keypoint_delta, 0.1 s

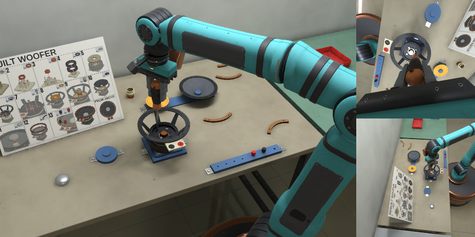R -44 685 887, 1 100 -1, -85 1 53, 33. Camera 901, 2 66 75, 100 -3 0

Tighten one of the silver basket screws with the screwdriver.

R501502501474500487526500509
